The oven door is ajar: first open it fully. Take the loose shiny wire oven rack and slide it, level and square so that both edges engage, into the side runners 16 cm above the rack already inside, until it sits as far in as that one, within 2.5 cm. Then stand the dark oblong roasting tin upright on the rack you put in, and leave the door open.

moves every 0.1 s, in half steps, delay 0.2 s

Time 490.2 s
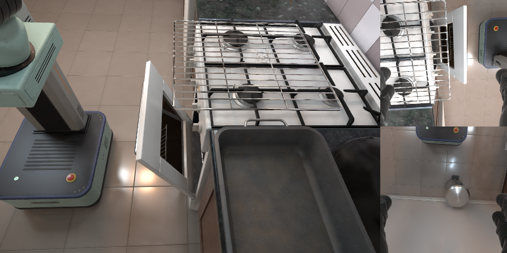C556 R340555264500600500600500504153t500408677i515590678m485590678e278482328 L496545385500600500400500496152t500592677i515409678m485409678e407472387

hold
R492500500 L496510493501504502500t500496500i500504500m500504500
R481500501 L490526483505510503500t500493500i500508500m500508500
R467500502 L481546467508520508500t500490500i500510500m500510500
R453500505 L472564454512528511500t500489500i500510500m500510500
R447500505 L468576445514532512500t500490500i500510500m500510500
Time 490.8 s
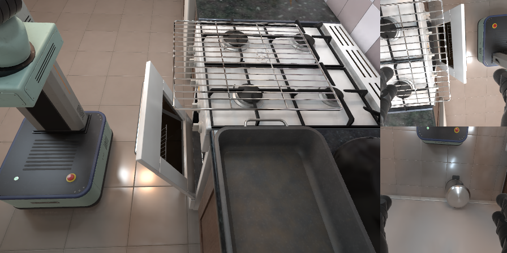C556 R336555264500600500600500504153t500408677i515590678m485590678e276481329 L494550382497600503400497503145t500585677i515417678m485417678e408472387

R445498505 L469580443516532512500t500492500i500511500m500511500
R443500504 L468580445515532514500t500494500i500511500m500511500
R445500505 L466580444515532514500t500495500i500511500m500511500
R445500507 L466580444515532514500t500494500i500511500m500511500
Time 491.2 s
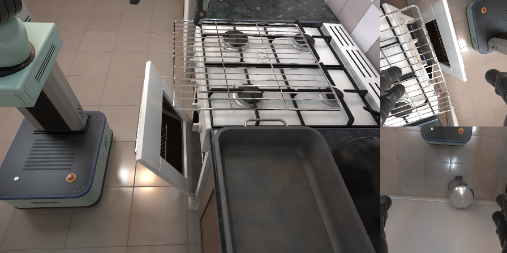C556 R326555265500600500600500504153t500408677i515590678m485590678e270479332 L488564372491599514403488522124t500575677i515428678m485428678e411473386

R443500506 L467578442513532514500t500493500i500511500m500511500
R445500505 L469578443514534512500t500492500i500511500m500511500
R446498503 L466580444514534512500t500492500i500511500m500511500
R445500505 L466580444513532514500t500491500i500512500m500512500
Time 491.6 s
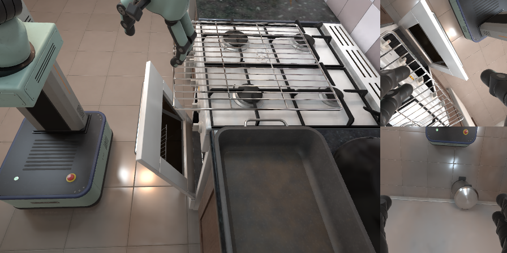C556 R314555266500600500600500504153t500408677i515590678m485590678e262477336 L481581361485595527413475542104t500568677i515441678m485441678e420476382

R443500504 L466580444513532514500t500491500i500512500m500512500
R445500507 L470580447515532514500t500491500i500512500m500512500
R445500505 L475580453516532512500t500491500i500512500m500512500
R445500505 L481578458514532512500t500491500i500512500m500512500e561554447
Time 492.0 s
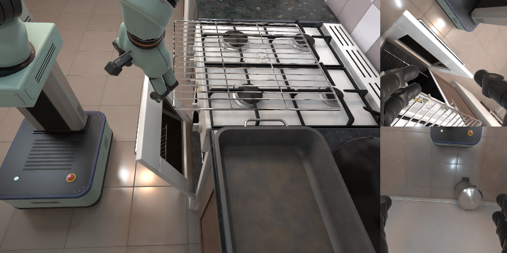C556 R303555267500600500600500504153t500408677i515590678m485590678e256476341 L475598350484590541428462558080t500557677i515455678m485455678e432482374

R445500505 L489578468513534514500t500490500i500512500m500512500
R443498506 L497578479513534514500t500490500i500512500m500512500
R445498505 L504578484513532514500t500489500i500507500m500507500
R450500504 L514576493514532512500t500488500i500506500m500506500
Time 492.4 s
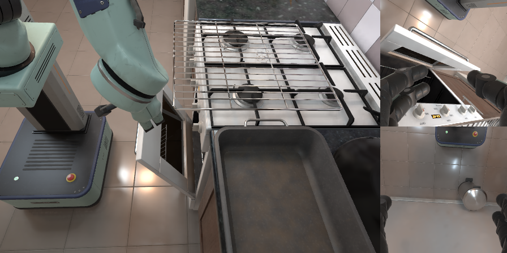C556 R292555268500600500600500504153t500408677i515590678m485590678e250475345 L471614342487583554448448568055t500546677i515469678m485469678e445494362

R462500503 L522576501514534512500t500488500i500504500m500504500
R477500502 L527576509514534512500t500488500
L529576509514534512500t500498499
L528576511514532512500t500491497i500508498m500508498e530572460
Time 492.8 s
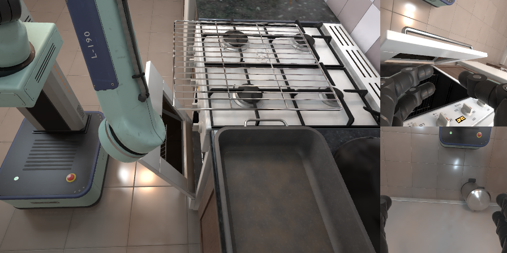C556 R282555269500600500600500504153t500408677i515590678m485590678e246475349 L475630342493576564470437572034t500532677i515476678m485476678e454507350

L526576511514532512500t500497500i500501500m500501500
L520578509512530511500t500496499i500503499m500503499
L513578505510526509500t500491498i500506498m500506498
L505580503506520508500t500499500i500498500m500498500
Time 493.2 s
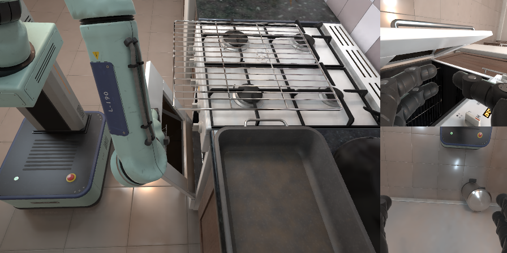C556 R282555269500600500600500504153t500408677i515590678m485590678e246475350 L481646344502569572493428569022t500525676i515480678m485480678e460522341

L499580504505516505500
L494572500503512503500e510562478
L492556498503510503500t500502501i500497501m500497501e508550485
L496534499
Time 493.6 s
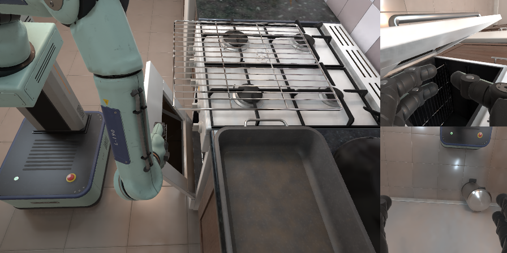C556 R282555269500600500600500504153t500408677i515590678m485590678e246475349 L482663345508565575506424565021t500523676i515479677m485479677e463537333

hold
hold
hold
hold
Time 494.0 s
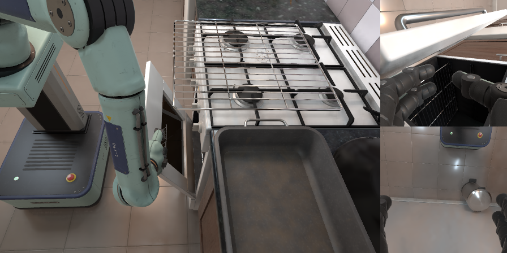C556 R282555269500600500600500504153t500408677i515590678m485590678e246475349 L481669345510564576509423564024t500524676i515478678m485478678e464545331

L479508501
L457518500498500500500
L433532498496500501500
L414542497493498502500
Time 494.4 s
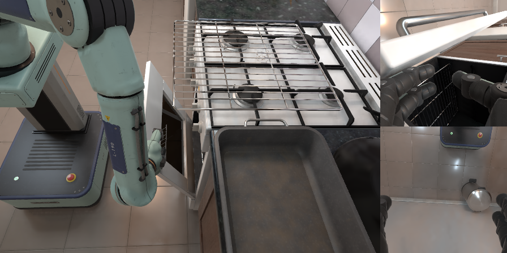C556 R282555269500600500600500504153t500408677i515590678m485590678e246475349 L479670345510564576508424564024t500524676i515478678m485478678e464545331

L403550499493498502500e498528485
L405554499493498502500i500497500e498538483
L408558498493498502500e498544483
L410562498493500502500i500497501e498550483
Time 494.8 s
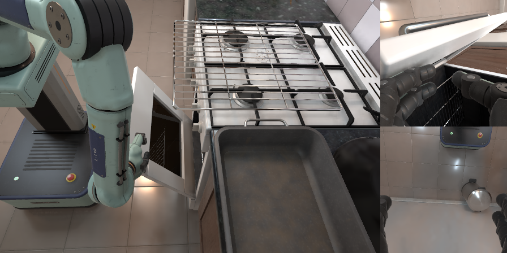C556 R282555269500600500600500504153t500408677i515590678m485590678e246475349 L463678344509568573507426567023t500524676i515479678m485478678e463548328

L414566499491500502500i500496501e496556483
L418570500491498502500
L422574499491498502500i500496501
L424576498491498502500i500496501
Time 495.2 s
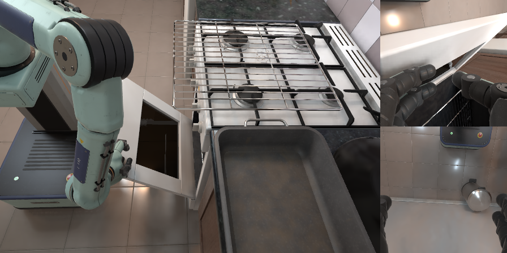C556 R282555269500600500600500504153t500408677i515590678m485590678e246475349 L445691344508571570507430571023t500524676i515479678m485478678e462559324

L428580499491498502500
L432584500491498504500i500495501e483578485
L436588499491500504500e483582492
L442590500489500501500e481584495
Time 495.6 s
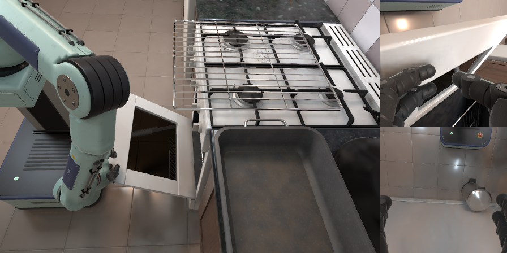C556 R282555269500600500600500504153t500408677i515590678m485590678e246475349 L430707344506575566506434575024t500524676i515479678m485478678e459573319

L446592501487498501500
L451594500487498501500
L454596501487498503500
L461598501487500503500i500495502e475584510
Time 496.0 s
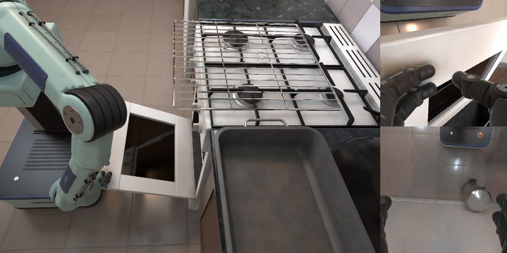C556 R282555269500600500600500504153t500408677i515590678m485590678e246475349 L419726344505579561505439579024t500524676i515478678m485478678e455590318

L467596502487498501500i500494502e477580517
L473590502488498499500e473574516
L479582501490500500500e473564516
L483576502489500501500
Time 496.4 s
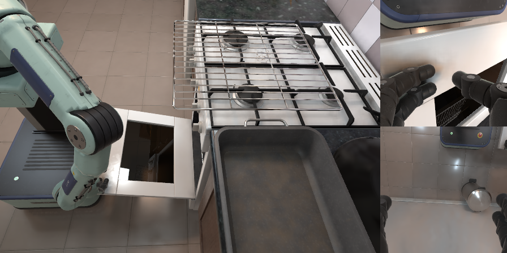C556 R282555269500600500600500504153t500408677i515590678m485590678e246475349 L411745344503584555505445584024t500524676i515478678m485478678e450607319

L487566503491498502500
L491556502492498500500i500495502
L494546500
L496536499494500499500
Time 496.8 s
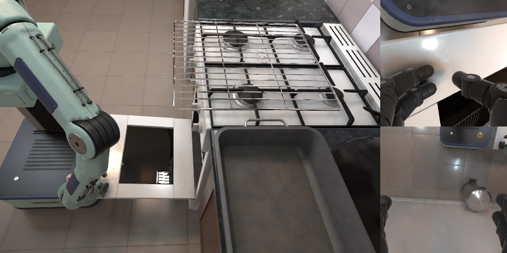C556 R282555269500600500600500504153t500408677i515590678m485590678e246475349 L408760344502587550504450587025t500524676i515476678m485478678e444619323

L498526500i500497501
L500516500
L500508502i500498500
Li500497501
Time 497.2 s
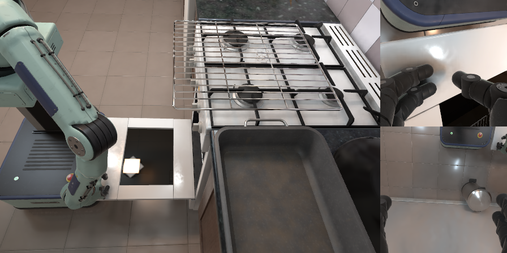C556 R282555269500600500600500504153t500408677i515590678m485590678e246475349 L407767344502588547504453588025t500524676i515476679m485478678e441625325

hold
hold
L505482497504502501500
L511460490508504500500
L520432478513508499500i500501500e512452470
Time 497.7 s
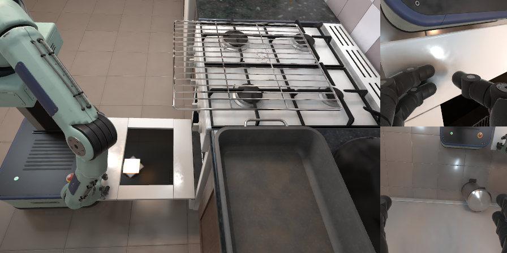C556 R282555269500600500600500504153t500408677i515590678m485590678e246475349 L407767344502588547504453588024t500524676i515478678m485478678e441625325

L526412471517510498500e512438462
L528402470519510497500i500503499e507430456
L528400470521510497500e501430455
L531402475522510495500e494434457
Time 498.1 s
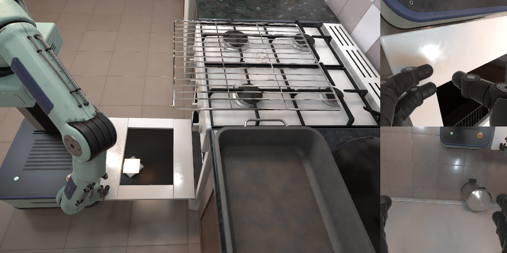C556 R282555269500600500600500504153t500408677i515590678m485590678e246475349 L411755340505585553508447584025t500524676i515475679m485478678e444616319

L535402476524512494500e488436458
L536404478525512490500e478440455
L538404479528512488500e472446456
L541404483530512487500e469450459
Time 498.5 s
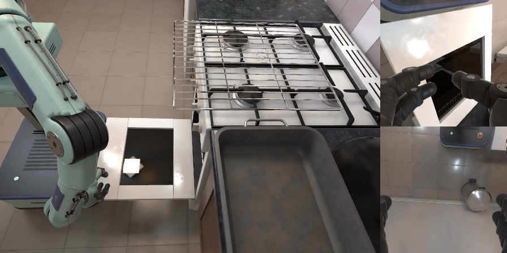C556 R282555269500600500600500504153t500408677i515590678m485590678e246475349 L418734335512576563512435575024t500524676i515477678m485478678e443601311

L543406484530514487500e465454460
L545408484531514485500e458458461
L545406484531514485500e456460462
L547406485531514485500e459464467
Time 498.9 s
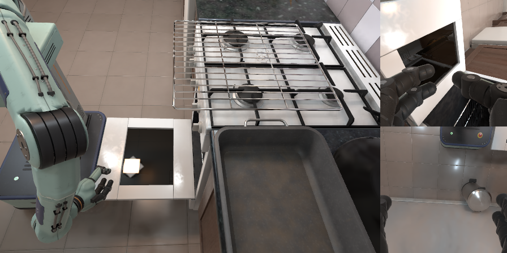C556 R282555269500600500600500504153t500408677i515590678m485590678e246475349 L426714332524562575513422561024t500524676i515477678m485478678e438590303

L547408487531514485500
L547408487531514483500
L545406486529514482500
L545406486529514482500
